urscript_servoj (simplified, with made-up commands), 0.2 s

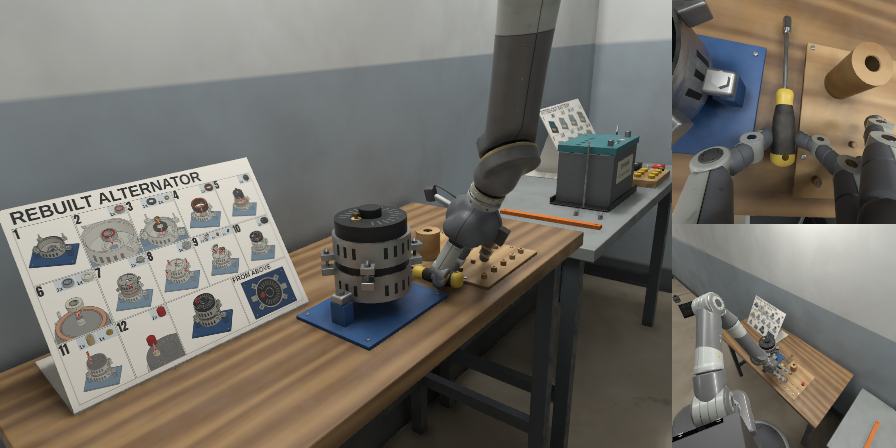R joints 6 56 -31 131 -7 -23 148, 379 -338 19, 12 -43 -89, -88 -47 11, 25, tips 0 -26 175, 30 109 169, 0 23 176, -30 110 168. Torso joints 858. Base. Camera 900 428 433, -34 -88 -31, -92 38 -7
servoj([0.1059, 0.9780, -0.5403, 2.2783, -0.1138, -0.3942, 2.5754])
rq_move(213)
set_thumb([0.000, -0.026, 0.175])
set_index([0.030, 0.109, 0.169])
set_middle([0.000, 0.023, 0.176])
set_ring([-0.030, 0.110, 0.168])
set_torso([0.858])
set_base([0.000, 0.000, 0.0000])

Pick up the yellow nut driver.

rq_move(237)
set_thumb([0.000, 0.004, 0.161])
set_index([0.030, 0.108, 0.171])
set_middle([0.000, -0.021, 0.152])
set_ring([-0.030, 0.102, 0.173])
set_base([0.000, 0.000, -0.0003])
